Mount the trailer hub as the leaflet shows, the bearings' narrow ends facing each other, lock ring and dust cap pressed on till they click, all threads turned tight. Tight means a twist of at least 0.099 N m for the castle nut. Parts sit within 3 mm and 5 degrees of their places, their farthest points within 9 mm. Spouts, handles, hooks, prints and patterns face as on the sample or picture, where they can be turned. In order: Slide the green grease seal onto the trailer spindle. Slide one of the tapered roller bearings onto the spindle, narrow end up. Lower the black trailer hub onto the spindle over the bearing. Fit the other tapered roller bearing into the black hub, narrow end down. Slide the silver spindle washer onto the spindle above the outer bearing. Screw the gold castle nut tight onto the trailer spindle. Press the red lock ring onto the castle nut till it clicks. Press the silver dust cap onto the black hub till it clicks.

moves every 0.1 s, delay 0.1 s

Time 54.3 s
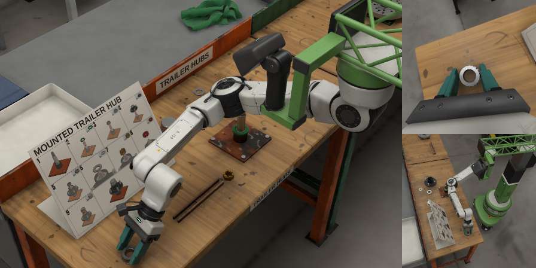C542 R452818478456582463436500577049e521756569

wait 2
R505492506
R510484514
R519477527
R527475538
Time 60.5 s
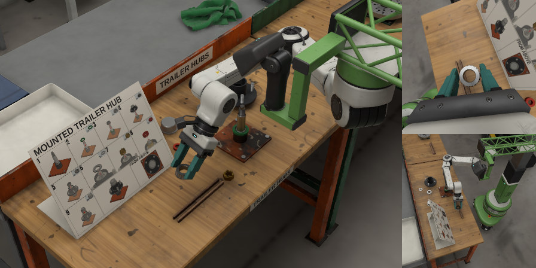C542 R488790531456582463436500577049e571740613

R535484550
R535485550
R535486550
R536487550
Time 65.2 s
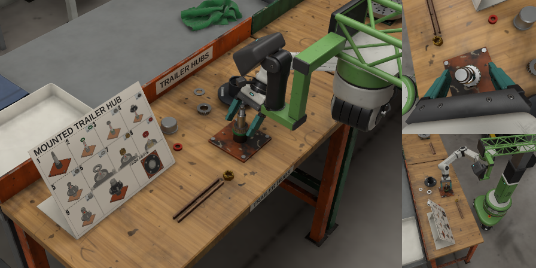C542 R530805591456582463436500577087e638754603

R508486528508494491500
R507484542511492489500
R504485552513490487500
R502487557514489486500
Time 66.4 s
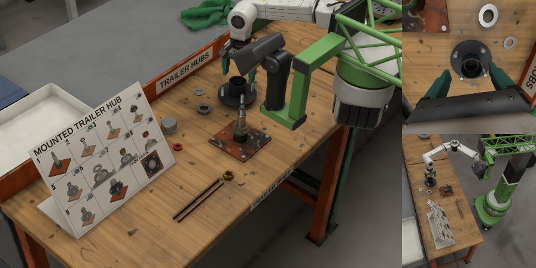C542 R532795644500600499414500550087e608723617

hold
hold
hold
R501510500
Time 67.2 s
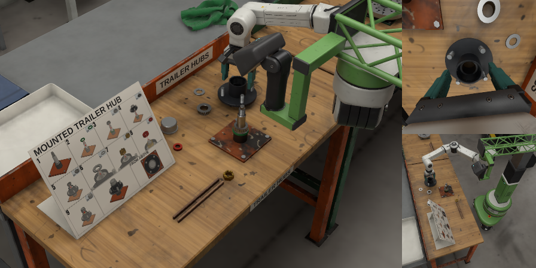C542 R532804646500600500414500551087e607728617

R500519499
R500511499
R500506500
hold
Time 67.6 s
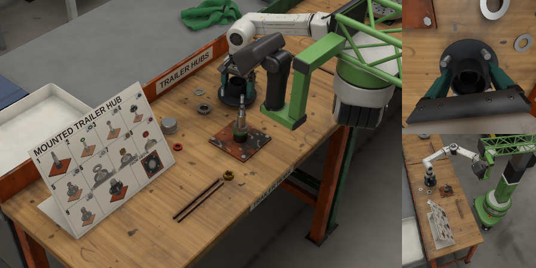C542 R532812646500600500414500551087e606733617

hold
hold
R501499500500500500464
hold
R500500500
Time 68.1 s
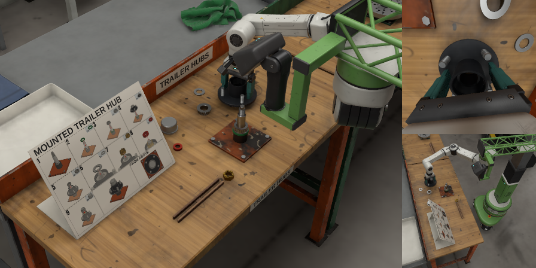C542 R532813646500600500414500551087e606733617

hold
hold
hold
hold
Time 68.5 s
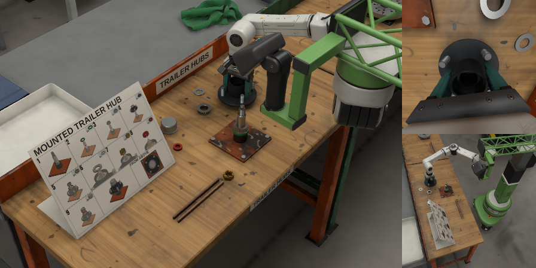C542 R532813646500600500414500551066e606733617

hold
R500495499
R500487498500501500500
R500475493500502500500
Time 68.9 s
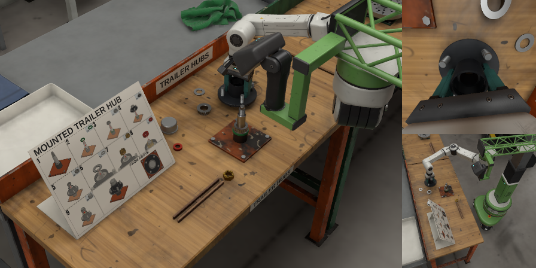C542 R532813646500600500414500551063e606733617

R500463486501503500500
R499454478501503500500
R499453471500504500500
R500457465499504500500
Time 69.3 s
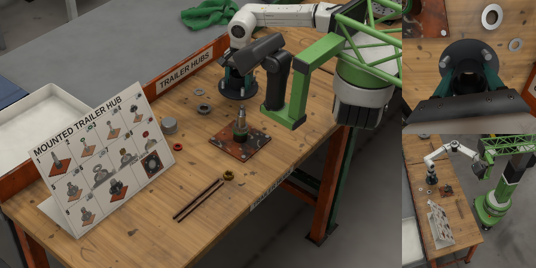C542 R532798638500600501416500555063e609725617

R500462461499504500500
R500464459500504501500
R500465457500504501500
R500468456500504500500
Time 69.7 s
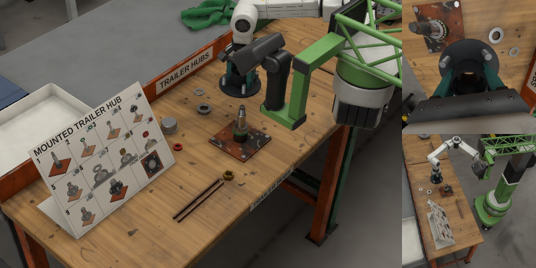C542 R532784622500600500420500560063e613714615

R499471455500504500500
R499475455500504500500
R500480457499503500500
R500487465499502500500
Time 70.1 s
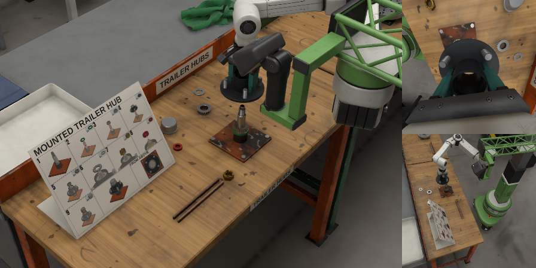C542 R532774603500600501424500564063e613706614

R499495474
R499500484500501500500
R500501492
R500500497
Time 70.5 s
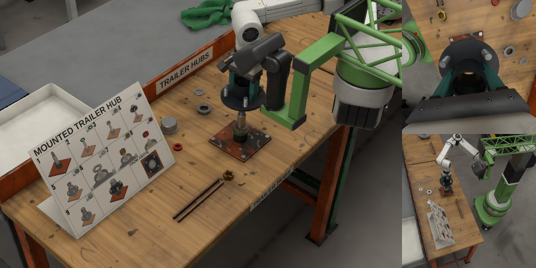C542 R532774593500600500425500566063e611704614

hold
hold
hold
R500507500
R500519500
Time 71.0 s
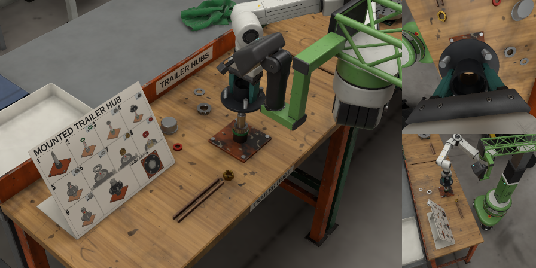C542 R532774593500600500425500566063e611704614

R500528500
R500530500
R501528500
R500523500e496520502
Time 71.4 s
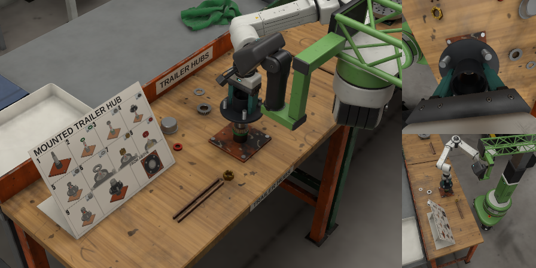C542 R532787593500600500425500566063e609711616

R500516499e499517502
R500510499e499507501
R501507500
R501508500
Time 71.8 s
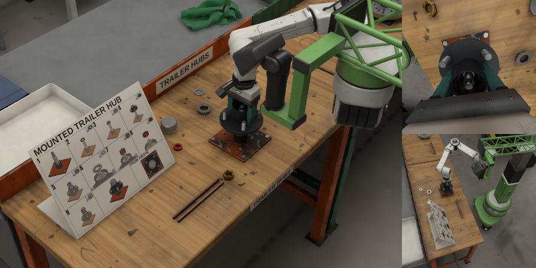C542 R532797593500600500425500566063e608718616

R500508499
R500507499
R500507500
R501509500
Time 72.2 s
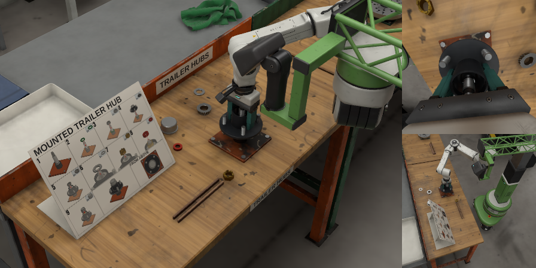C542 R532801593500600500425500566063e608721617

R501511500
R501514500
R501515500
R501514500
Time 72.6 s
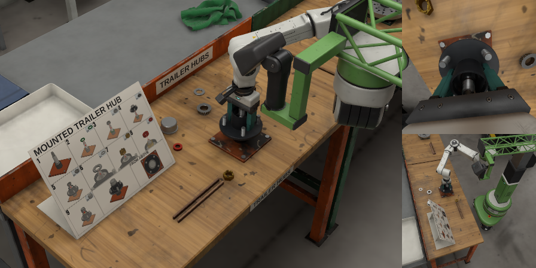C542 R532802593500600500425500566063e607722617

R501509500
R501503500
R501500500
R501498500
hold
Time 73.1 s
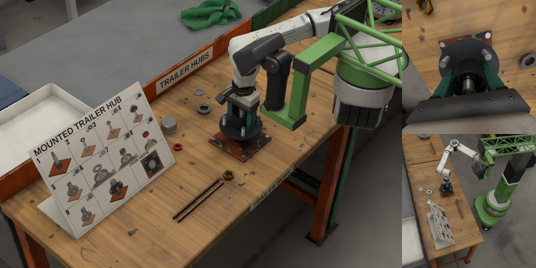C542 R532802593500600500425500566063e608721617

hold
R500496500
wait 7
R500499500500500500511
hold
hold
hold
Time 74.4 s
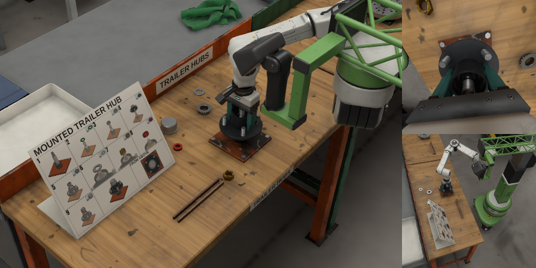C542 R532802593500600500425500566070e608721617

hold
hold
R501498499
R501489499
R501476500
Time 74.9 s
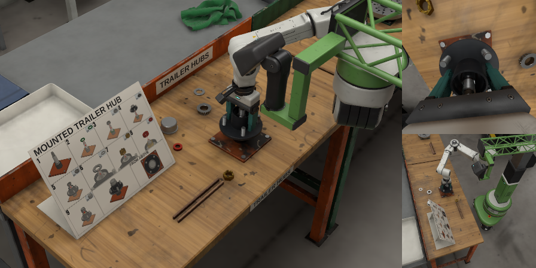C542 R532801593500600500425500566074e608721617

R500460500
R499452501
R496457505
R491470512
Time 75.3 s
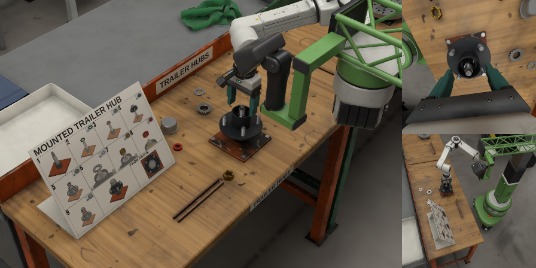C542 R532784593500600500425500566074e610712616

R481488525
R473504535
R468519541
R466529542
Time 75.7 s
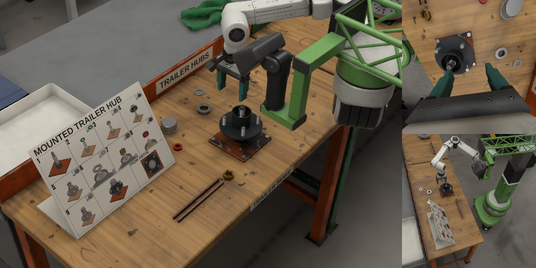C542 R522781605500600500425501566074e605709616

R467537542
R470540540
R473541535
R478540528
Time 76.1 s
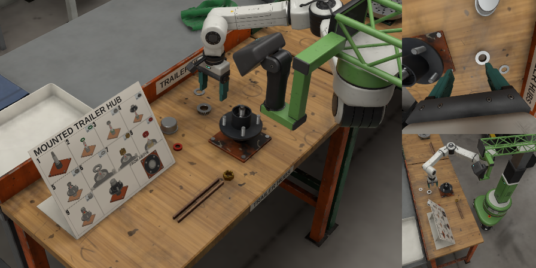C542 R509796622501600499425501566074e591720617

R485532519
R492523511
R497514505
R499507502
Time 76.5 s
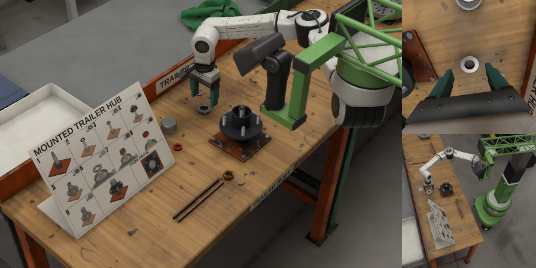C542 R503809629501600500425501566074e582730616

R500503500
hold
hold
R500501500500500500493
R500507500
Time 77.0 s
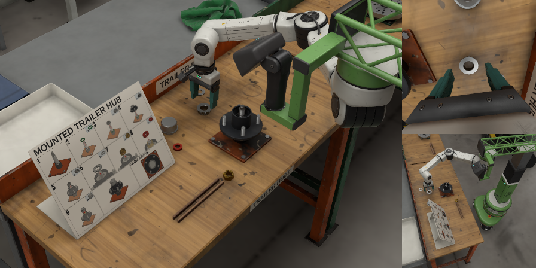C542 R503810629500600500425500566074e582731616

R500514499
R501515499
R501512499
R500508500
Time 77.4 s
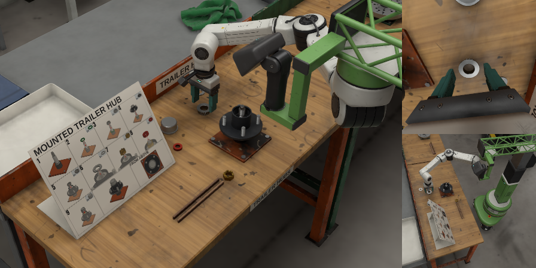C542 R503815629500600500425500566067e581734616

R500505500
hold
hold
hold
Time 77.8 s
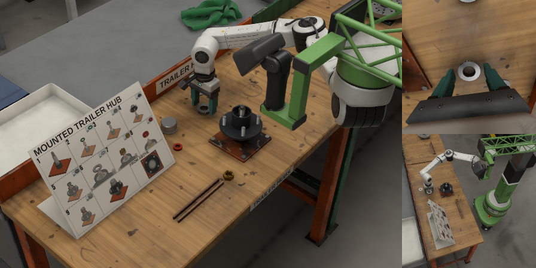C542 R503817629500600500425500566067e581735616

R500499500500500500477
hold
hold
hold
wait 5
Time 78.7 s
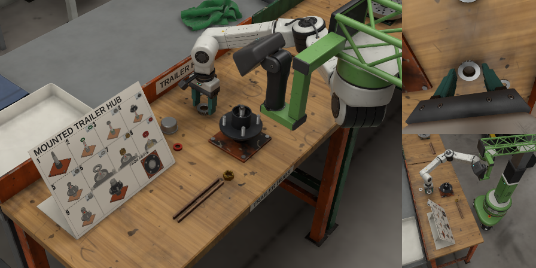C542 R503817629500600500425500566055e581735616

hold
R501495499
R502486498
R505473493
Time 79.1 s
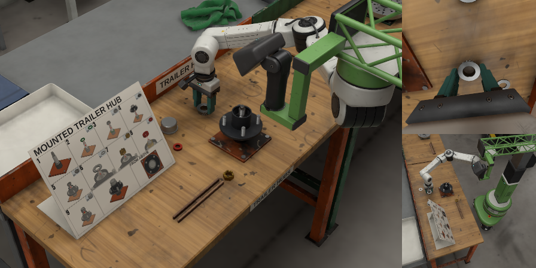C542 R503817629500600500425500566050e581735616

R510461487
R516455479
R521455473
R524458468
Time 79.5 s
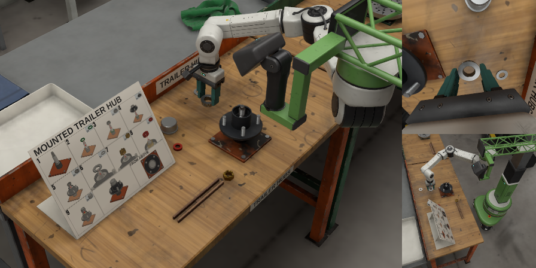C542 R507802624500600500425500566050e588725617

R527460465
R528463464
R530467462
R529473462
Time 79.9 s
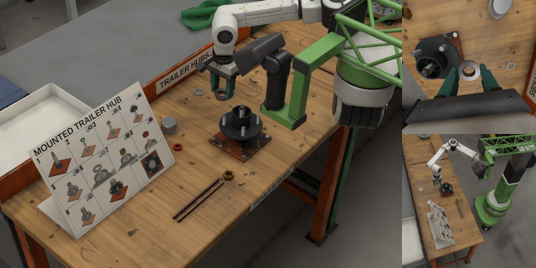C542 R518785610500600500425500566050e600713617

R527480465e522487495
R521489472e517495497
R514499482e509498498
R507504490e505501500
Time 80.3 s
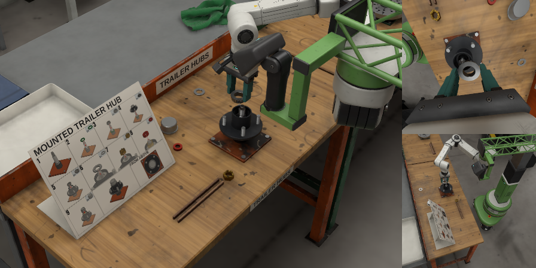C542 R530777595500600500425500566050e609707615

R504505495
R501503498
R500501500
hold
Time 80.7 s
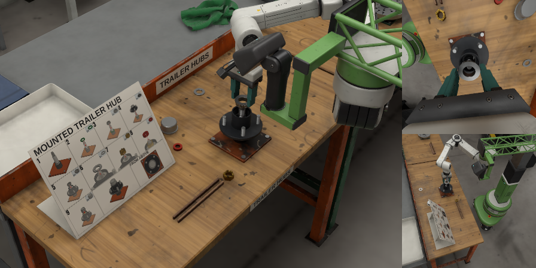C542 R532779592500600500425500566050e610707615

hold
hold
R500508500
R500517500
R500519500
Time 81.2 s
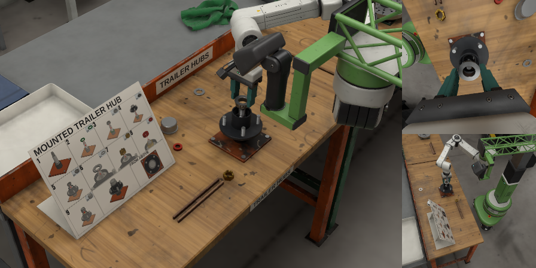C542 R532780593500600500425500566050e610708615

R500515500
R500513500
R500511500
R500506499
